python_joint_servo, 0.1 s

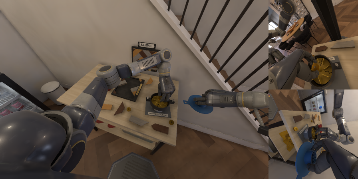R joints 70 76 -73 98 110 -70 -92, 497 -225 156, 56 13 -82, -22 98 0, 45, tips 14 15 124, 23 75 125, 6 75 126, -10 43 56, -22 42 51. L joints 5 86 -77 48 115 -104 -98, 484 -13 119, 0 -1 -100, 84 55 0, 25, tips 16 -26 125, 24 -65 126, 6 -66 125, -10 -40 66, -21 -40 59. Torso joints 495. Base. Head 20 47. Camera 109 25 556, 64 24 -73, 34 -94 0
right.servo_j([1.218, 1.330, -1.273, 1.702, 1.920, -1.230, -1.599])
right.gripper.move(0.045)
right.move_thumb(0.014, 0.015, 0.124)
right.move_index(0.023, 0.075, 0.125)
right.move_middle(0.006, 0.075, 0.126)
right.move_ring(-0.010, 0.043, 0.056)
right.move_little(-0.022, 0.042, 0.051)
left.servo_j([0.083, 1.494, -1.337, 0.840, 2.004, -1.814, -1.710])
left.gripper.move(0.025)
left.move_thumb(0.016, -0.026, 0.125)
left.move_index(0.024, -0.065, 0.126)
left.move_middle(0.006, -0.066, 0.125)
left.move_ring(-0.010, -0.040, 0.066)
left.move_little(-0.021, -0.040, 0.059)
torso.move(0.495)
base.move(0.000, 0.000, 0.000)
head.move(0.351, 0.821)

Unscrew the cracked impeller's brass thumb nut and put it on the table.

right.servo_j([1.217, 1.331, -1.272, 1.703, 1.920, -1.230, -1.597])
right.gripper.move(0.030)
right.move_thumb(0.016, 0.038, 0.120)
right.move_index(0.023, 0.064, 0.123)
right.move_middle(0.007, 0.064, 0.123)
right.move_little(-0.021, 0.041, 0.051)
left.servo_j([0.116, 1.484, -1.326, 0.884, 1.998, -1.769, -1.614])
left.gripper.move(0.024)
left.move_thumb(0.015, -0.025, 0.124)
left.move_index(0.024, -0.067, 0.126)
left.move_middle(0.006, -0.061, 0.125)
left.move_little(-0.022, -0.040, 0.059)
head.move(0.350, 0.821)
